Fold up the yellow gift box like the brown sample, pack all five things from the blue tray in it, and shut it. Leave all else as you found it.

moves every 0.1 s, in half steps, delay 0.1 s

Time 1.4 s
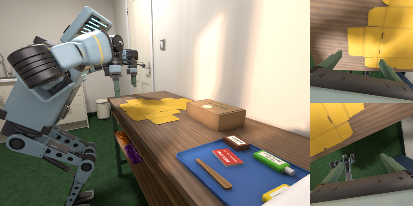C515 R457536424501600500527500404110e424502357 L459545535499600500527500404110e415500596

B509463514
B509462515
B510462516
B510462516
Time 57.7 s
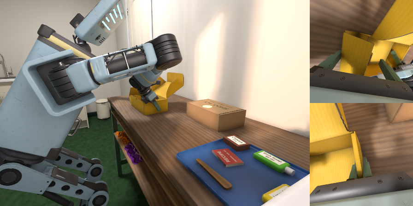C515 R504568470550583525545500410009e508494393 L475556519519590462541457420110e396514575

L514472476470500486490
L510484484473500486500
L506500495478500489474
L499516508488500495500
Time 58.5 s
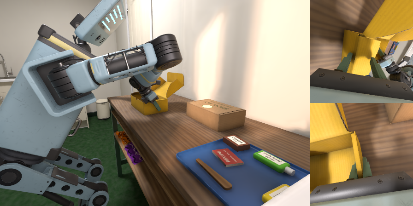C515 R504568469550583525544500410009e508494392 L476553517531573439533432435047e387521577

L501506502503500503500
L503506497520500512500
L505510493539500519500
L506512492549500522500e573454482
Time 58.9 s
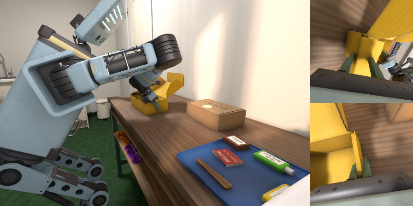C515 R504568470550583525544500410009e508494393 L476555517527581447537441428045e393518576

L505516496552498522500
L503522497552496516500
L504526499552494509500
L506530501551494497500
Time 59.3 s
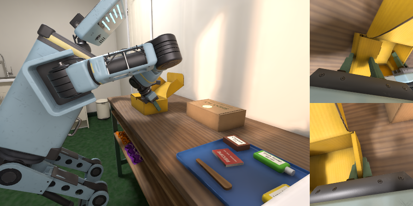C515 R504568470550583525544500410009e508494393 L477558516515597482544477413045e408509571

L505532503549496483496
L505530506540498470500e514492491
L505528509532498461491
L505526509525498458500
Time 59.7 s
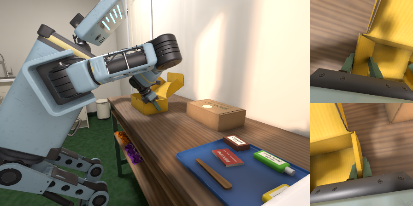C515 R504568470550583525544500410009e508494393 L478564517527595512545499411042e412508568

L503524510521500462482
L499516514512500477500
L496514517504500492490
L496512514500500500490
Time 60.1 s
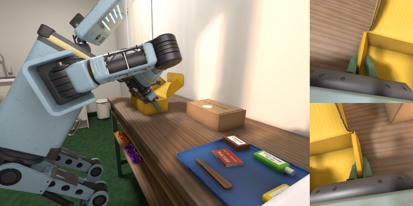C515 R504568469550583525544500410009e508494393 L477568519552582526545500411019e409512570

L498512510500500503491
L499512506
L501512504
L501514504
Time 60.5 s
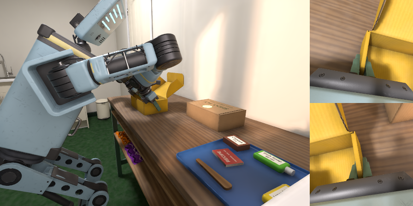C515 R504568469550583525544500410009e508494393 L477568520552581526545499411010e408512571

L501516504500500503497
hold
hold
L501518504
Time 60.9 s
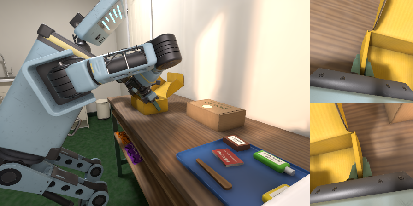C515 R504568469550583525544500410009e508494393 L477568520552581526545499411009e408512571

L501520504
L501524504
L501526504
L501528504
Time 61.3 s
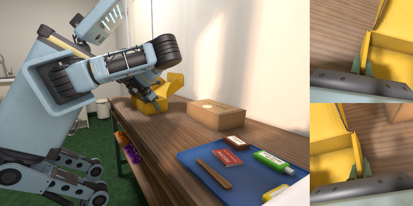C515 R504568469550583525544500410009e508494393 L477569520552581526545500411009e408513571

L501530504
L501532504
L501534504e500506500
L501534504e500508500
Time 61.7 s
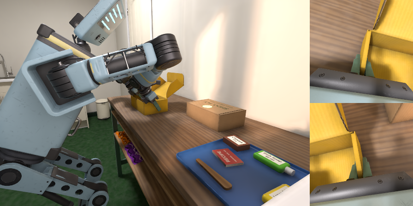C515 R504568469550583525544500410009e508494393 L477569520552582526545500411009e409512571

L503536503
hold
hold
hold
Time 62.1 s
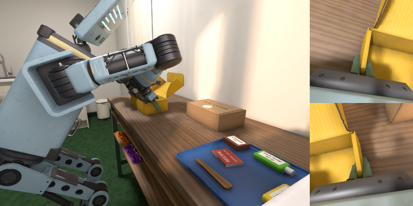C515 R504568469550583525544500410009e508494393 L477570520551582525545499411009e409512571

L502532506504500502500
L501536507507500502500
L502538509510500502500
L500540510510498502500
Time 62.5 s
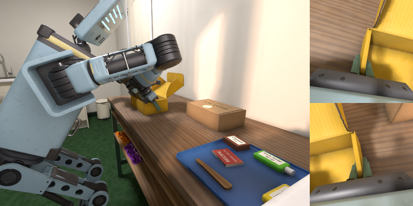C515 R504568469550583525544500410009e508494393 L477570520550582527545502411010e410512570

L499540511511498504500
L500542513512498505500
hold
L500542513
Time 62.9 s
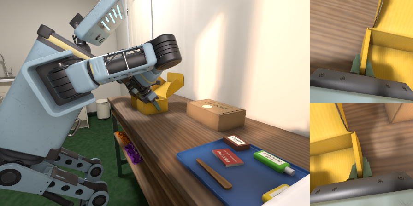C515 R504568469550583525544500410009e508494393 L476570520549583528544504410010e410512570

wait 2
R504510499502498499500 L504524507504498502500
R503506500500500500515 L505508503501498502514
R504502499 L505502503502500499500
R503496500500500500500 L504494502503500500500
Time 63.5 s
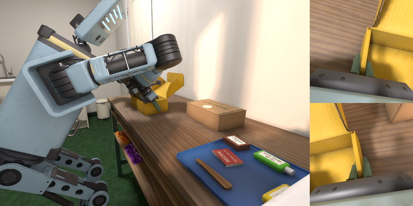C515 R504568469549584524544500410023e508494392 L476570520548584526544502410019e409512570

R495466497493500511500 L489458496496498511500
R484430493488498523500 L474416490488498520500e487444503
R475410489486498530500e492472481 L463396502485502526500e467434507
R479414481484500534538e489458470 L460398520484508528500e450446512
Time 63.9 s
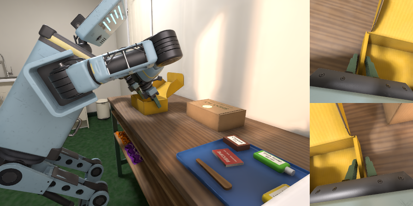C515 R502558468539590519545499411024e507488388 L473558519540589522544502410024e406503571

R507446442482500538500e493474438 L463412549489516527500e437464518
R535476401481500536500e501506403 L463424572493524526500
R552496380488500526500e500528383 L466430582496528527500
R556504379495502512500e489526380 L470436579496526524500
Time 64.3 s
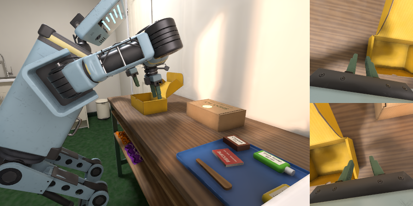C515 R504548453514599507545500411061e506487370 L465540531523597511531503405024e392497575

R556506382497502505500e479524383 L479462551499516514500
R556508382497500503500 L491486518
R558508382497500503500
R558508382497500503500 L502502499500500500500
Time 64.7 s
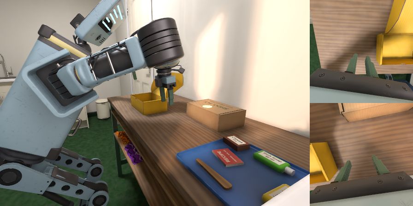C515 R516549427510599505545501411062e500494345 L461533540515599508521504402024e389496575

R558506382497500503500e457530416
R558506382497500503500e454530422 L501502502
R557506383497502503500e455530433
R557508381497502503500e458526446
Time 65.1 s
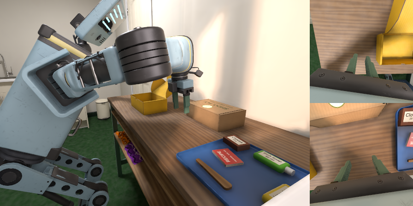C515 R528550401507600504545501411062e490501328 L461533540516598508521504402024e389496575

R558506382497500503500
R557506383497500503500
R558506382497500503500
R558506382497500503500
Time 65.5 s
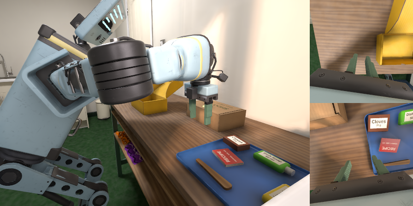C515 R539552378505600503544501410062e484505321 L461533540515599508521504402024e389496575

R558506382497500503500
R561506382497500503500
R561506382e505494506
R560506384496502501500e514488514
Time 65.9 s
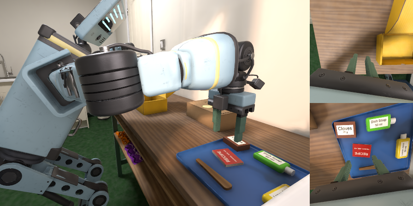C515 R553553349502600502544501410062e482508319 L462533540516598508521504402024e389496575

R555504390496502501500
R553504397497500503500
R538502430
R518500472 L500500500
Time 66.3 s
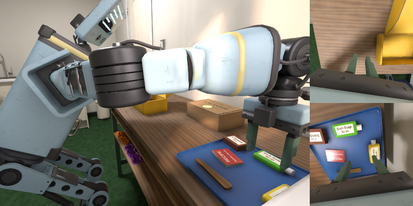C515 R563555325499600501544501410062e488506324 L462533540515599508521504402024e389496575

hold
hold
hold
hold
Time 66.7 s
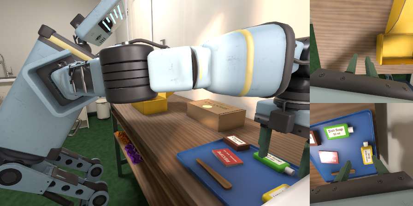C515 R564555324500600500544500410062e488506324 L461533540515599508521504402024e389496575

hold
R501498502 L499500498
hold
R500498500
hold
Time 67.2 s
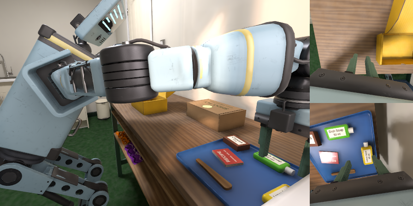C515 R564554324500600500544500410062e488506325 L461533539515599508521504402024e389496575

hold
R494516499500502500540
R490534500500506500540
R489542499500506500534
R490540498500506500500
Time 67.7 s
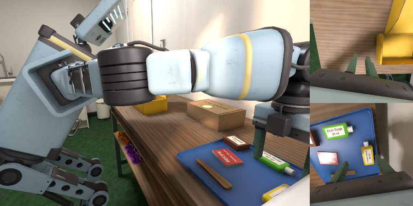C515 R563559324500600500541500409094e486508322 L461533539515599508521504402024e389496575

R492538499500506500500 L498500501
R493536501
R496530501500502500500
R499522498
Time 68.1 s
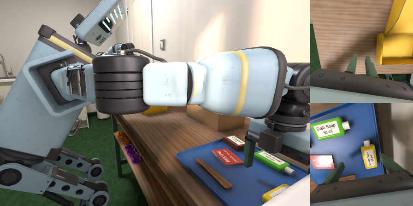C515 R561567324500600500538500408106e485510321 L461533540515599508521504402024e389496575

R500512500
R500504500
hold
R500500500500500500464
hold
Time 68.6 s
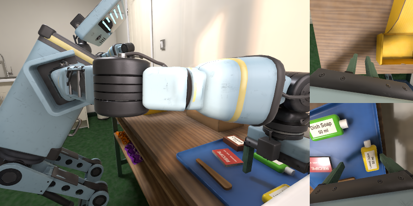C515 R561569324500600500538500407106e485511321 L461533540515599508521504402024e389496575

R498500501
hold
hold
hold
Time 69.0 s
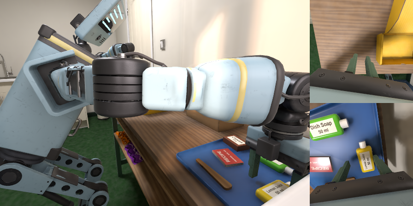C515 R561569324500600500538500407070e485511321 L461533540515599508521504402024e389496575

R500500500500500500483
R501506502
R500514503
hold
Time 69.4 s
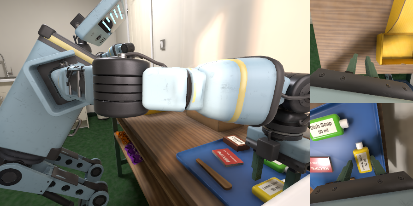C515 R561570324500600500538500407053e485511321 L461533540515599508521504402024e389496575

hold
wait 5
R499500498
hold
hold
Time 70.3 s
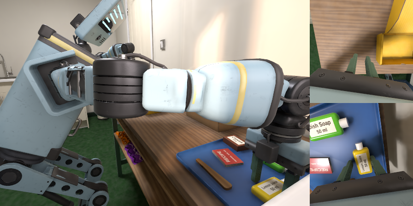C515 R561571324500600500538500407053e485511321 L461533540515599508521504402024e389496575

hold
R500500500500500500497
hold
R500500500500500500497
hold
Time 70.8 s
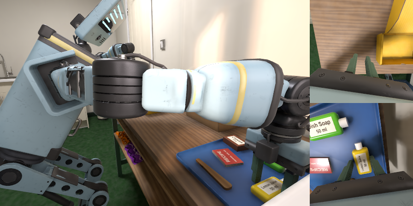C515 R561571324500600500538500407050e485511321 L461533540515599508521504402024e389496575

R500500500500500500497
hold
R500500500500500500497
hold
